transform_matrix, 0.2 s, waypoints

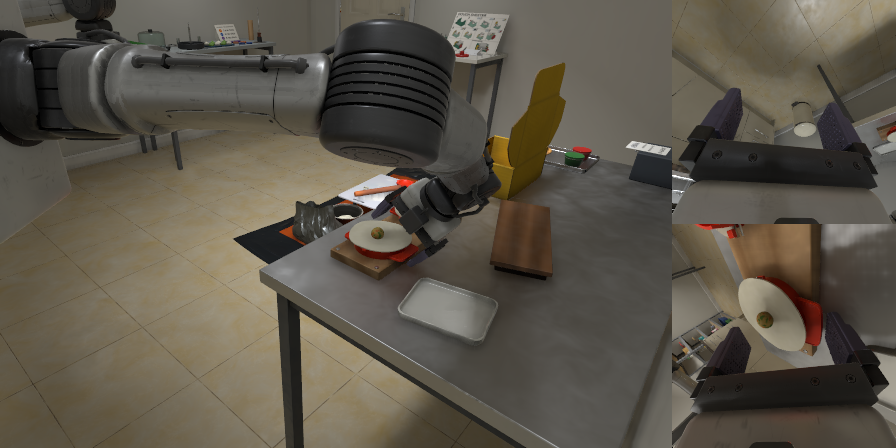R 200 -636 57, 39 48 -79, -50 -61 -62, 94. L 448 -34 238, 0 0 -100, 0 -100 0, 94. Base. Camera -488 -551 442, 88 3 -47, 5 -100 1
right matrix: 0.777 -0.495 0.389 0.200 -0.630 -0.609 0.482 -0.636 -0.001 -0.619 -0.785 0.057; gripper: 0.094
left matrix: 1.000 0.001 0.000 0.448 0.001 -1.000 0.000 -0.034 0.000 0.000 -1.000 0.238; gripper: 0.094
base: 0.000 0.000 0.000

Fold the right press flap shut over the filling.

right matrix: 0.775 -0.505 0.379 0.210 -0.632 -0.620 0.466 -0.626 0.000 -0.601 -0.800 0.097
left matrix: 1.000 0.001 0.000 0.447 0.001 -1.000 0.000 -0.035 0.000 0.000 -1.000 0.237
base: 0.000 0.000 -0.001
